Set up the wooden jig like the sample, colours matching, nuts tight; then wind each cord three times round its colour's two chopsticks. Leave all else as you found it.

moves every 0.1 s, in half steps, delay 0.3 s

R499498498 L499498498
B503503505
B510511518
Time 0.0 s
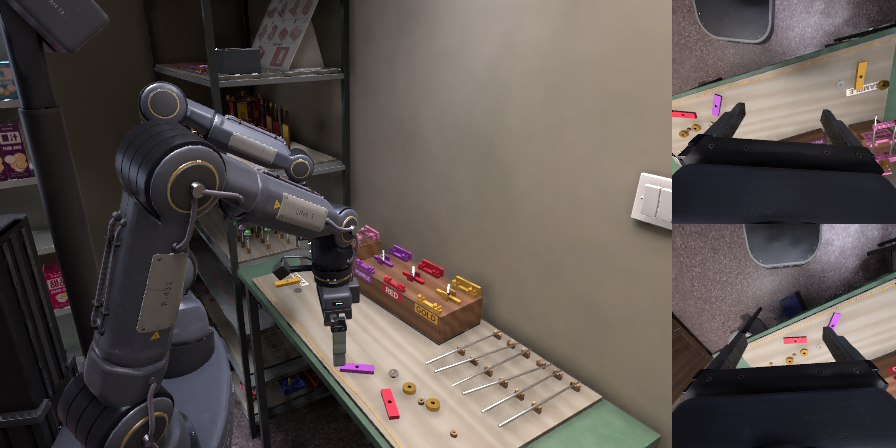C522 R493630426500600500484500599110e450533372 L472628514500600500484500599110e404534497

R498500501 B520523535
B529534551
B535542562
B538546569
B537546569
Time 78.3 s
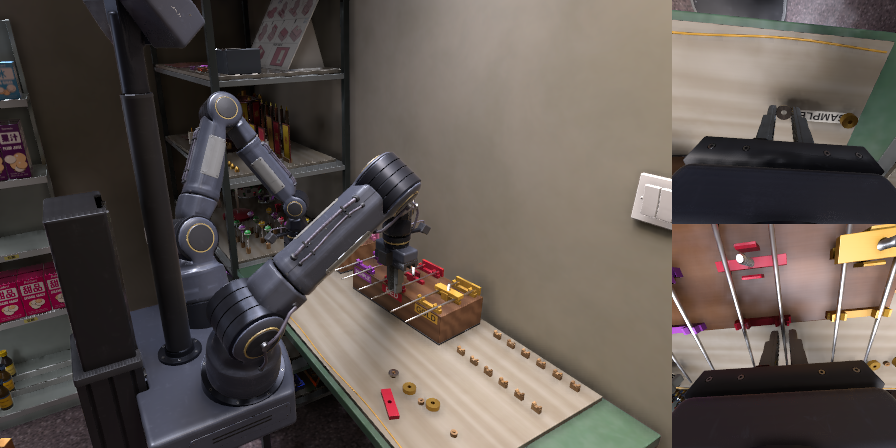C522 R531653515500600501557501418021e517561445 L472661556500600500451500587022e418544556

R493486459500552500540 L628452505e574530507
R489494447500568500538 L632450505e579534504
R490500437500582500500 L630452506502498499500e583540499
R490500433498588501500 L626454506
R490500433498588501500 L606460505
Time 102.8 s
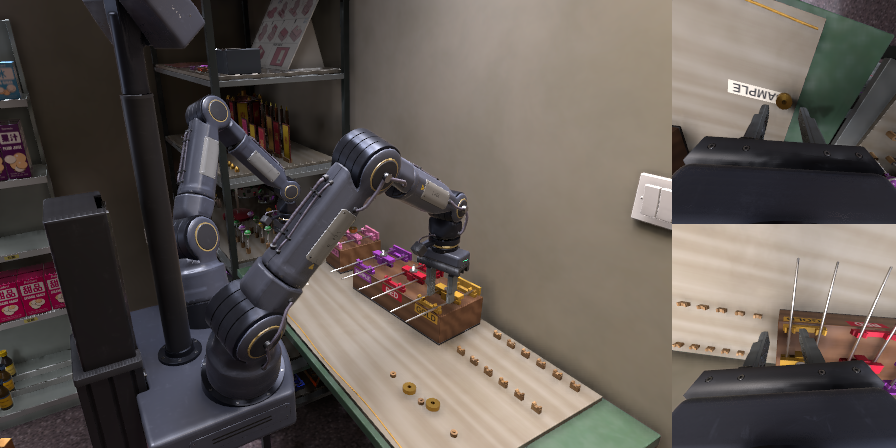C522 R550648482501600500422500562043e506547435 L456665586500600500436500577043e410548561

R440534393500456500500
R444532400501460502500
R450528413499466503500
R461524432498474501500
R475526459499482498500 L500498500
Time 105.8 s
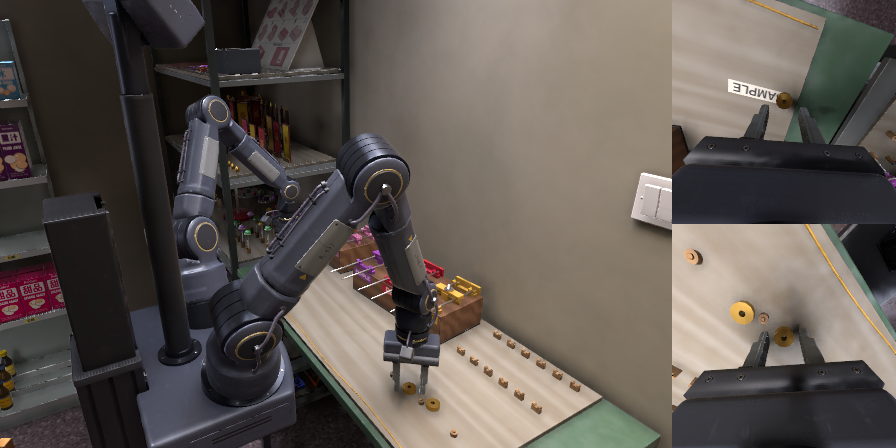C522 R532676447500600500402500518043e509548420 L456665586500600500436500577043e410548561

R499498498500500500460
R499498498500500500460
R499498498500500500460
hold
R500500500500500500467
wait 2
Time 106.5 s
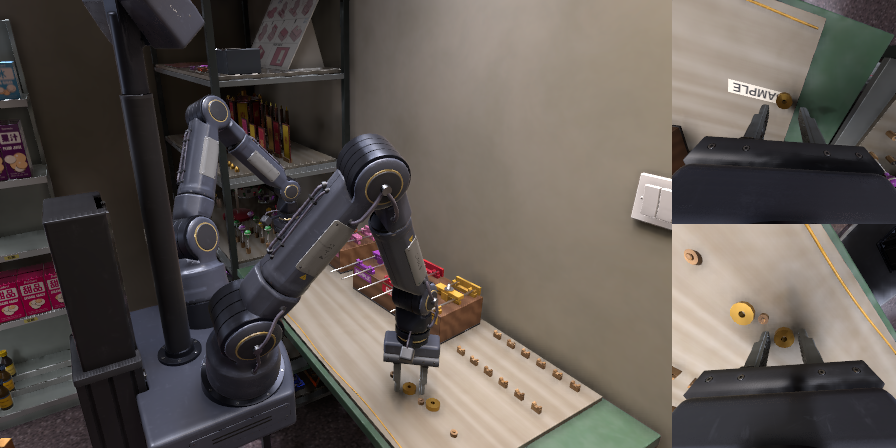C522 R532676447500600500402500518028e509548420 L456665586500600500436500577043e410548561

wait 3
R497486499
R492472505
R475456524
R457444544500502500500
R435438569500504500500
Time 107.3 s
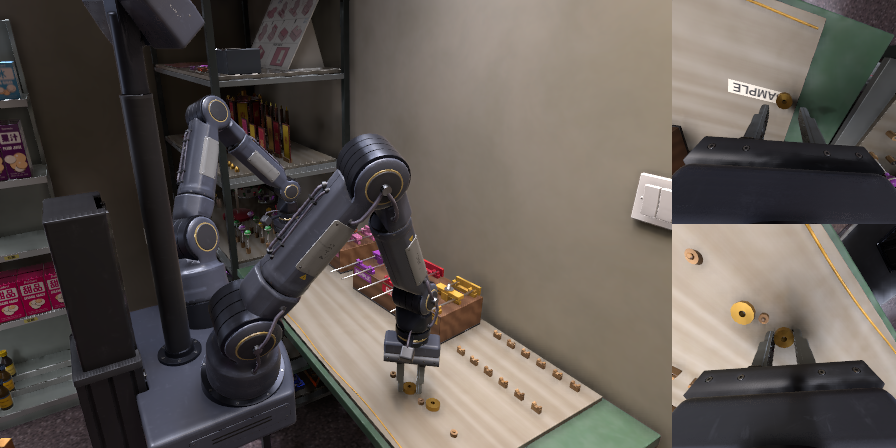C522 R532675447500600500402500518027e507546419 L456665586500600500436500577043e410548561

R425438590500506500500
R433440603500506500500
R456440615501508502500
R490446621501508502500
R523452626501506502500
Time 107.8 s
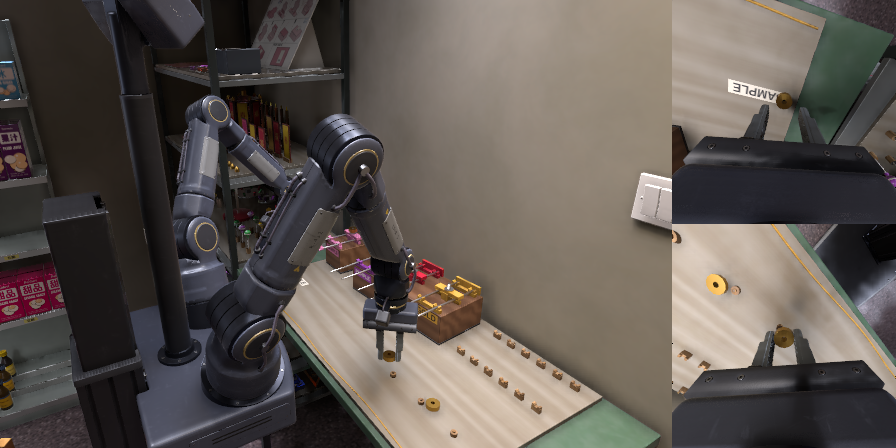C522 R518660463500600500402500521027e495539423 L456665586500600500436500577043e410548561

R549460623502506499500
R563464619502506499500
R571466616502506499500
R571466613502506499500
R574466617502506499500
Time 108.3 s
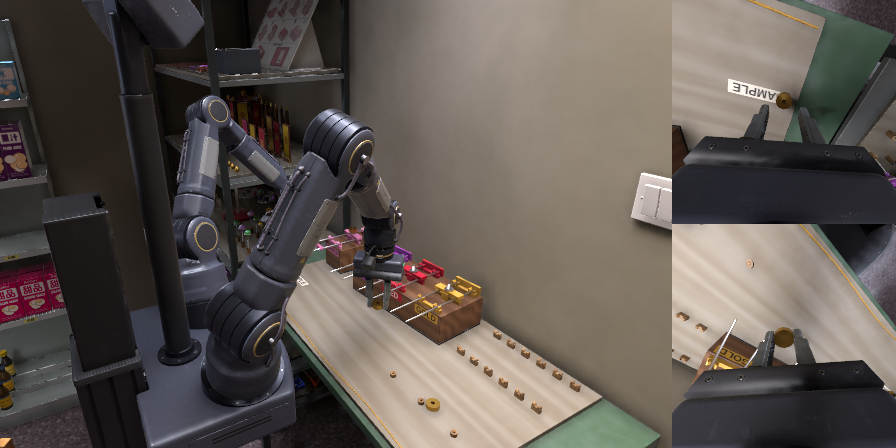C522 R523647498500600500404500527027e499543439 L456665586500600500436500577043e410548561

R571466613502506499500
R562472596502506499500
R549478575
R532496549
R518514524502502499500
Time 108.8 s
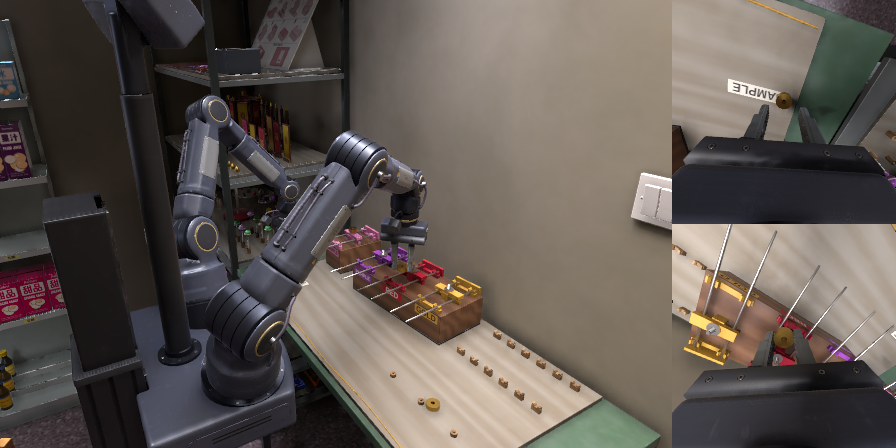C522 R539640525499600499405499532027e505558460 L456665586500600500436500577043e410548561

R507524507
R503520501
hold
R501502497
hold
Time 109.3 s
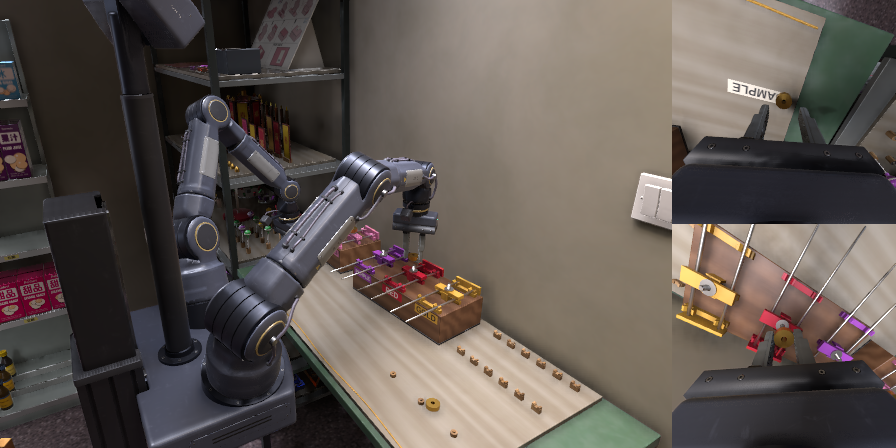C522 R545642534499600500406499534027e507566467 L456665586500600500436500577043e410548561

hold
hold
hold
R498496494
hold
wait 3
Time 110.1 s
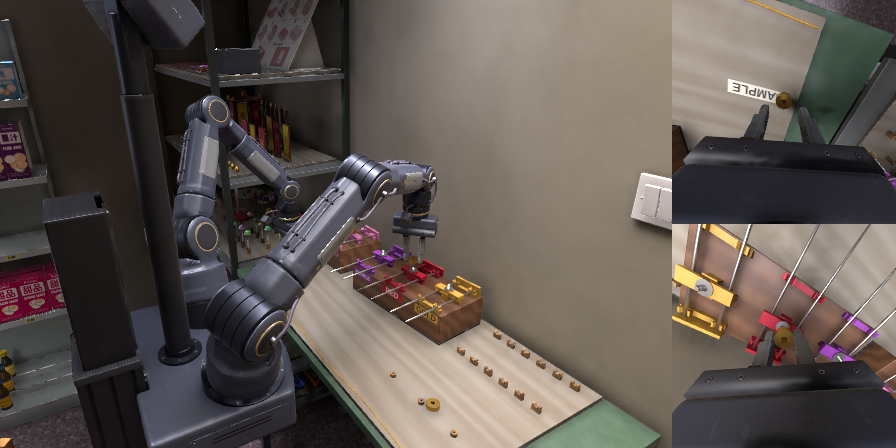C522 R545643534500600500406500534027e507566467 L456665586500600500436500577043e410548561

hold
R499498498
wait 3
R501500497
R501502497
R502504496
R502504496
R501506497501500497500
R501508497
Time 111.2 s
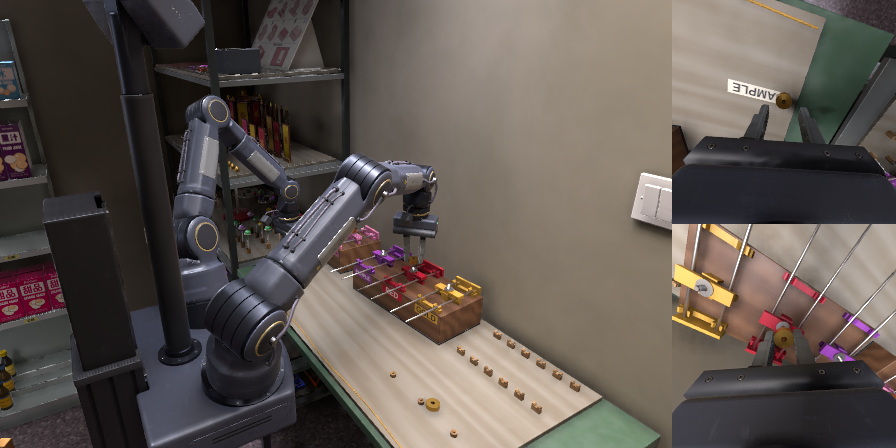C522 R546644534500600500406500534027e508566467 L456665586500600500436500577043e410548561

R499512498
R499514496
R498516497
R499510498
hold
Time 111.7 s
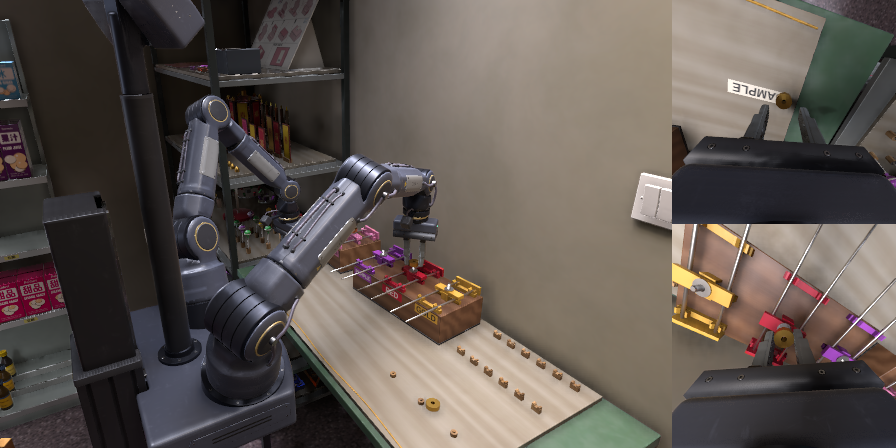C522 R546646534501600500406501534027e508567468 L456665586500600500436500577043e410548561

R499502498500500500500
hold
hold
R499502498500542500500
R499502498500582500500
R499502498500604500500
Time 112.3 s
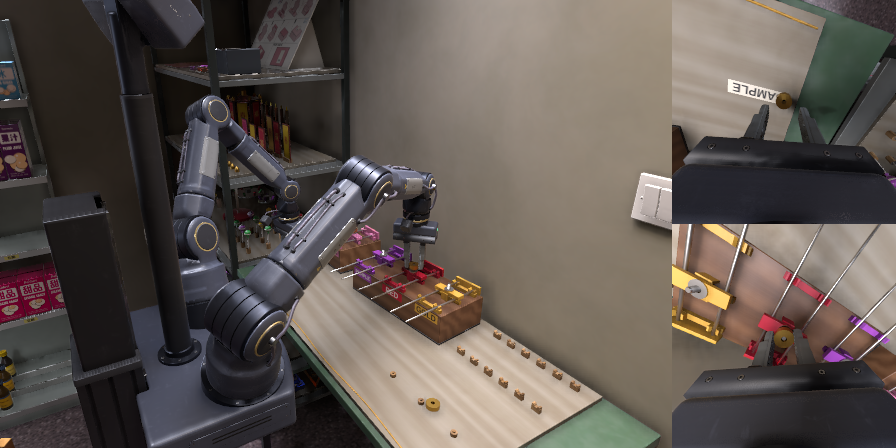C522 R546647534501600500406500534027e508568468 L456665586500600500436500577043e410548561

R499502498502606499500
R499502498502606499500
R499502498502608499500
R499502498502608499500
R499502498502608499500
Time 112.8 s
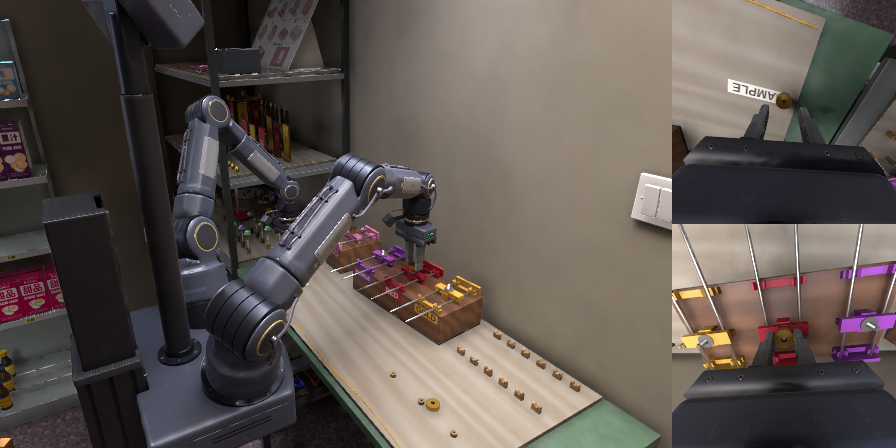C522 R546647534501600500460500592027e504566471 L456665586500600500436500577043e410548561

R499502498502606499500
R499502498502608499500
R499502498502608499500
R499502498502604499500
R499502498502606499500
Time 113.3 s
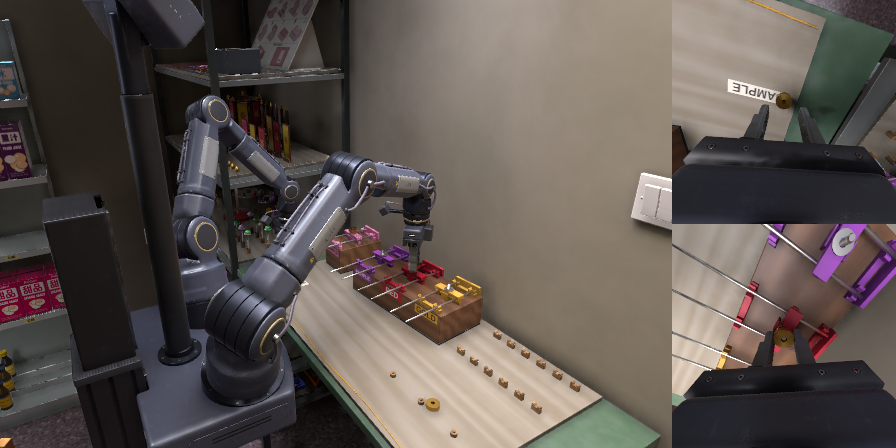C522 R546647534500600500551500586027e500566474 L456665586500600500436500577043e410548561

R499502498502606499500
R499502498502608499500
R499502498501598497500
R499502498501564497500
R499502498501526497500
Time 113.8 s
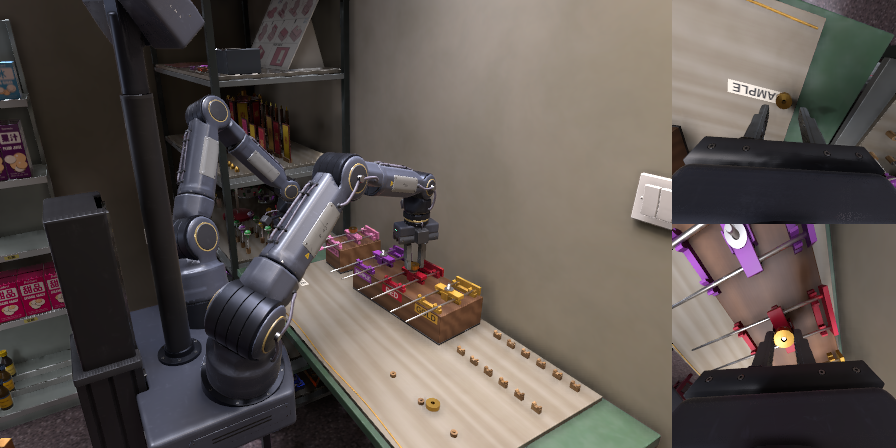C522 R546648534500600500600500502027e496566478 L456665586500600500436500577043e410548561

hold
hold
R499498498500500500500
hold
hold
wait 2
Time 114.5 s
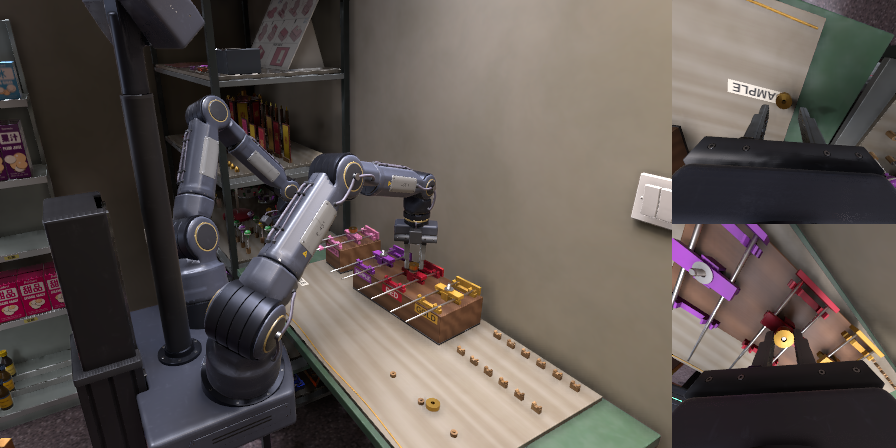C522 R546648534500600499599500483027e494567479 L456665586500600500436500577043e410548561

hold
hold
hold
R499498498500500500511
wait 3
R499500496
R499500496502472499500
R501502497502430499500
R501502497502398499500
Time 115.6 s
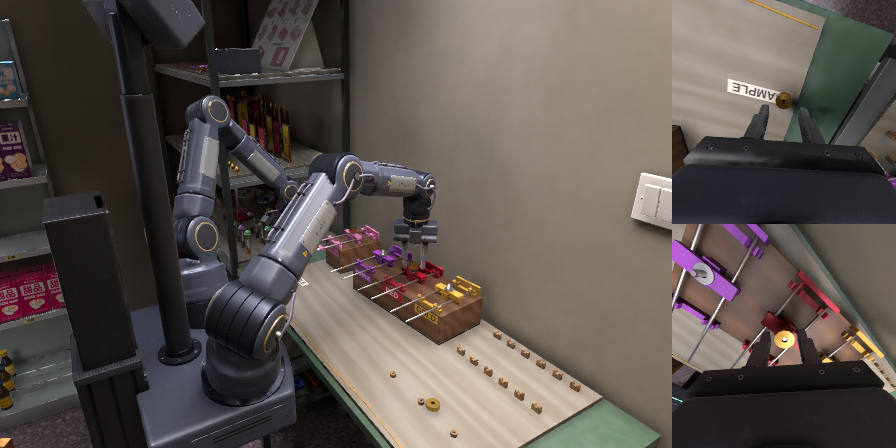C522 R546647534500600499599500483038e494567479 L456665586500600500436500577043e410548561

R501500497500388500500
R498498497500388500500
R498498497501386502500
R498498497501386502500
R499498498500388500500
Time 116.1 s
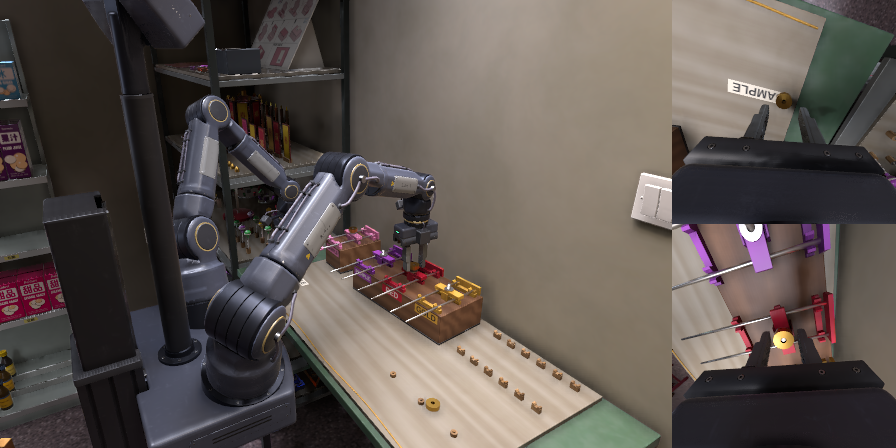C522 R546648534500600500580500560038e498566476 L456665586500600500436500577043e410548561

R499498498500386500500
R499498498501386502500
R499498496501388502500
R499498496500384500500
R498500497500384500500
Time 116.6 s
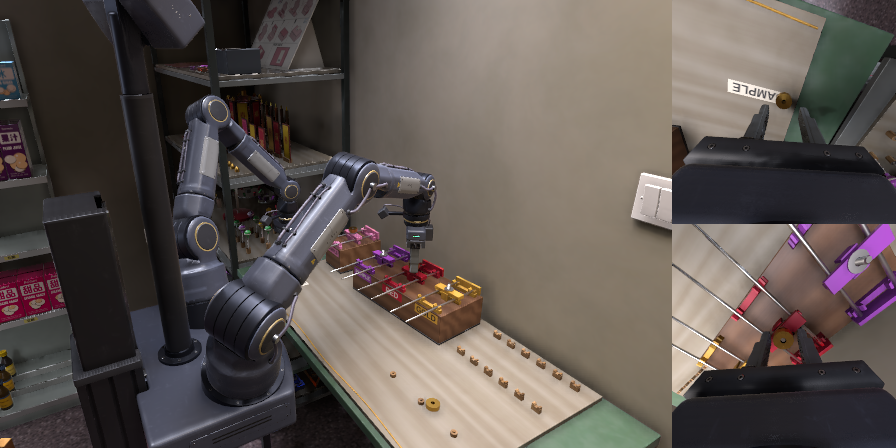C522 R546648534499600500493500600038e503566472 L456665586500600500436500577043e410548561

R499500498500386500500
R499500498500388500500
R499498496500388500500
R499498496501386502500
R498498497501388502500
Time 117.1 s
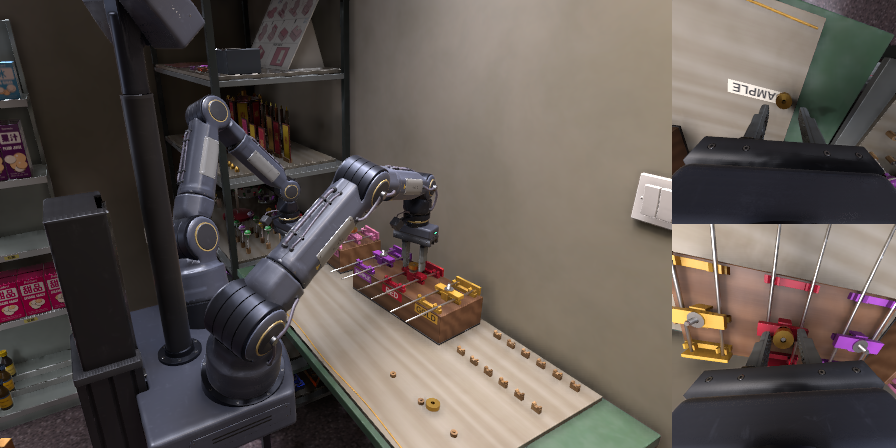C522 R546648534499600499412500547038e507568469 L456665586500600500436500577043e410548561

R499498498500388500500
R499498498500386500500
R501498497500386500500
R499500496500386500500
R498500497500388500500
